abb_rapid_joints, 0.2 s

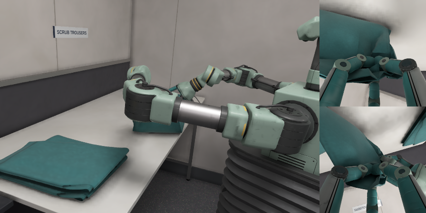R joints 94 24 -86 113 74 -80 48, 578 36 982, 65 41 -64, 8 80 59, 0, tips 0 -7 142, 4 1 140, -12 5 144. L joints 95 36 -90 83 113 -62 -28, 662 106 947, 40 -51 -76, 13 86 -50, 2, tips 0 10 143, 6 0 141, -11 -2 142. Torso joints 264. Base. Camera -71 840 1299, 62 -73 -31, -74 -67 8
T_ROB_R: MoveAbsJ [94.3,24.1,-86.4,112.9,74.0,-79.9,48.3], vmax, fine, tool0;
T_ROB_R: g_MoveTo 0.1;
T_ROB_R: Set_thumb [0.0,-7.2,142.0];
T_ROB_R: Set_index [4.0,1.1,139.8];
T_ROB_R: Set_middle [-11.8,5.0,144.2];
T_ROB_L: MoveAbsJ [94.6,36.2,-89.8,83.5,113.3,-62.1,-27.8], vmax, fine, tool0;
T_ROB_L: g_MoveTo 2.0;
T_ROB_L: Set_thumb [0.0,10.4,142.9];
T_ROB_L: Set_index [6.0,-0.5,140.7];
T_ROB_L: Set_middle [-10.6,-1.5,142.1];
Set_torso [263.5];
Set_base [0.0,0.0,0.0];

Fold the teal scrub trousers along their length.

T_ROB_R: MoveAbsJ [92.7,24.7,-86.3,114.1,71.6,-79.8,50.5], vmax, fine, tool0;
T_ROB_R: g_MoveTo 26.4;
T_ROB_R: Set_thumb [0.0,13.8,127.5];
T_ROB_R: Set_index [-21.9,-12.6,116.7];
T_ROB_R: Set_middle [22.0,-13.1,114.1];
T_ROB_L: MoveAbsJ [94.2,35.2,-88.0,81.5,114.8,-64.8,-37.0], vmax, fine, tool0;
T_ROB_L: g_MoveTo 24.7;
T_ROB_L: Set_thumb [0.0,-12.1,126.8];
T_ROB_L: Set_index [-21.8,12.1,116.8];
T_ROB_L: Set_middle [21.7,12.3,115.2];
Set_base [-0.1,0.1,0.0];
